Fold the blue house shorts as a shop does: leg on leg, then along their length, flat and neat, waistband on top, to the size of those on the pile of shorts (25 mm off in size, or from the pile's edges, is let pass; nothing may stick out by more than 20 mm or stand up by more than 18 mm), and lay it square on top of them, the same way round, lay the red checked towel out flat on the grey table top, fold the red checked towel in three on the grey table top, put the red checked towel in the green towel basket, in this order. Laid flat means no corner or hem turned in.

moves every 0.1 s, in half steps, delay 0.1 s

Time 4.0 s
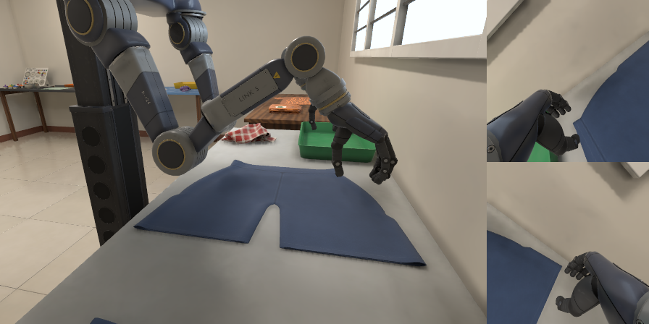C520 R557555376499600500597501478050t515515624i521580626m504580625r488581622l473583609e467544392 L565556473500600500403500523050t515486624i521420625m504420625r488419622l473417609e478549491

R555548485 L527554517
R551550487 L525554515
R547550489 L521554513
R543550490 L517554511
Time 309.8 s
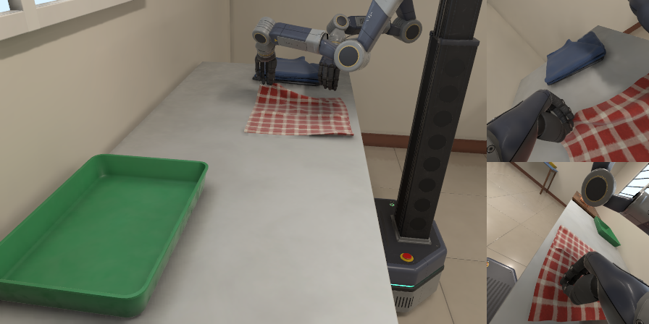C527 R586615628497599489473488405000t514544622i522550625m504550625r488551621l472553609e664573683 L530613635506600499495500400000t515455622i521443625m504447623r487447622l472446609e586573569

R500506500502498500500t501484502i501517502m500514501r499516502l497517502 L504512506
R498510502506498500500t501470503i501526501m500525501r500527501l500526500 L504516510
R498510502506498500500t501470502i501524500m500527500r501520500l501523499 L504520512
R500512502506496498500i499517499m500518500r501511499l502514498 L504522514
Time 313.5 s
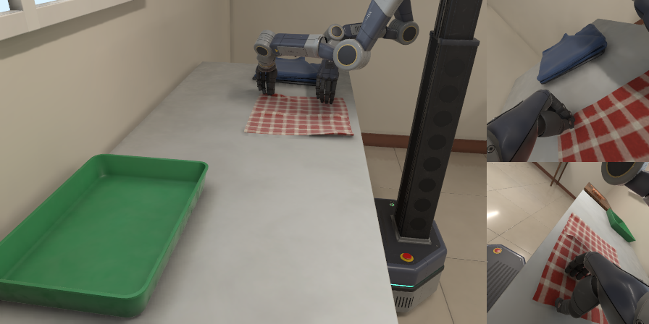C527 R585627632500600499478499403052t516513624i521580625m504581625r488581622l472583609e661575681 L531624642505600500495500400000t514455625i520448626m504451626r487453622l472451609e586572572

R502504496
R502504496l500496500
R502504496t500505500i500498500m500499500r500495500l500494500
Rt501514498i500493499m500497499r500495500
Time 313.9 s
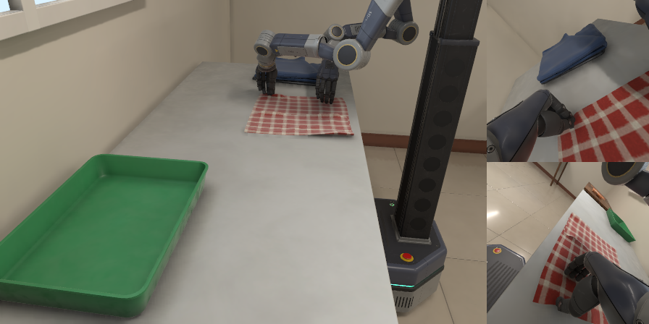C527 R585627632500600500477499403045t515516624i521576626m504576625r488575622l472577609e660575681 L531624642505600500495500400000t514455625i521449626m504451626r487453622l472451609e586572572

Rt502522496i500489498m500494499r500495500l500495500
Rt502519497r500496500l500497500
Ri500493499m500494499r500495500l501495500
R502500498t500508498i500493499m500494499r500494500l501494500
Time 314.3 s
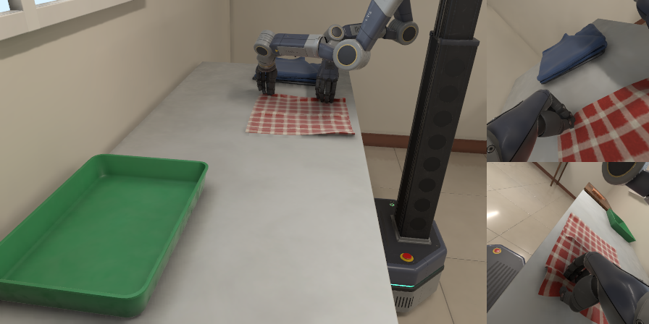C527 R585627631500600499478499403016t517536621i521565624m504570624r488569622l472572609e660575681 L531624642505600500495500400000t514455625i521449626m504451626r487453622l472451609e586572572

R500500494t500503500i500496500m500495500r500495500l500494500
Rt499498501i500499500r500496500l500495500
Rt499494502i500501501m500498501r500496500l500496500
Rt499494502r500496500l500497500
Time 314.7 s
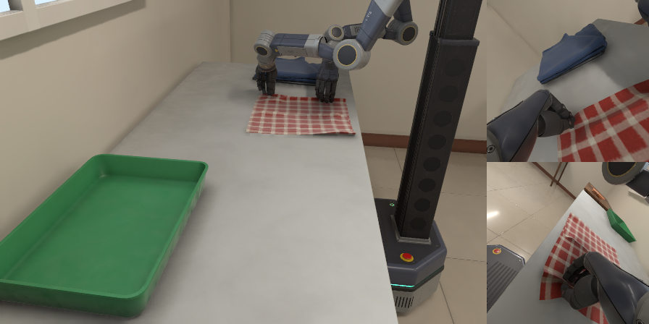C527 R585627631500600499478499403012t516537621i521562624m504565624r488563622l472565609e660575681 L531624642505600500495500400000t514455625i521449626m504451626r487453622l472451609e586572572

Rt500494502i500502501l500498500
Rl500498500
R502502498t500500501i500499500m500499500r500499500
R502502496t500502500i500498500m500498500r500499500
R502502494l500499500
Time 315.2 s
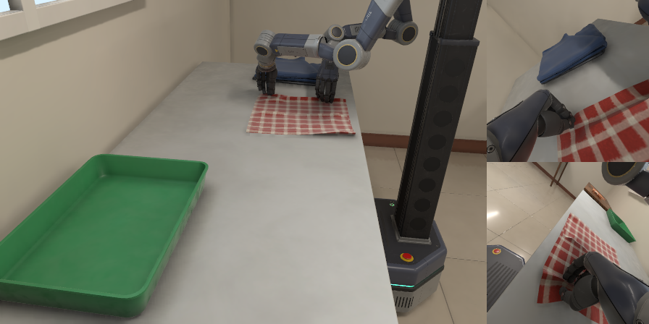C527 R585627630500600499478499403015t516533623i521562624m504564625r488560622l472562609e660575681 L531624642505600500495500400000t514455625i521449626m504451626r487453622l472451609e586572572

Rr500498500l500499500
Rt500499500l500498500
Rt500498501
Rt500497501i500501501
hold
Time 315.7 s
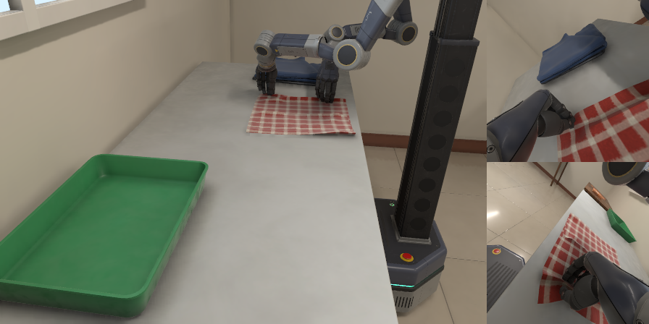C527 R585627630500600499478499403013t515534623i521561625m504563625r488558622l472560609e660575681 L531624642505600500495500400000t514455625i521449626m504451626r487453622l472451609e586572572

R502502496t500504499i500498500m500498500r500499500
R500502494t501512496i500493498m500496499l500499500
R500502494t502519493i500490496m500494498
Rm500495498r500499500
Rt501511496m500496499r500498500l500499500
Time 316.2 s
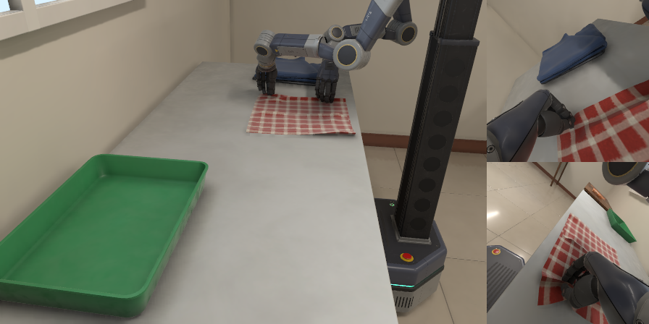C527 R584627629500600499478499403000t516542621i521556623m504559624r488558622l472559609e659576681 L531624642505600500495500400000t514455625i521449626m504451626r487453622l472451609e586572572

hold
Ri499493498l500499500
Ri499492498m500496499r500498499l500498500
R502500496t501511496
R500500494i500491497m500495498
Rt501513495i500491497r500498500l500499500
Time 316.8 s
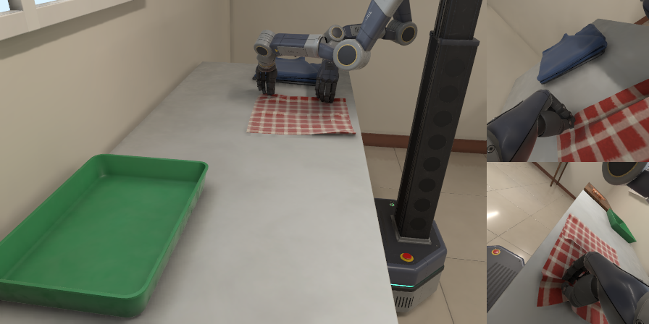C527 R584627628500600499478499403000t516543621i520556624m504558624r488556622l472557609e659576681 L531624642505600500495500400000t514455625i521449626m504451626r487453622l472451609e586572572

Rm500495498
R502500498r500498500
Ri500490497l500499500
Rm500494498
hold
Rt501514494i499490496r500498500l501499500
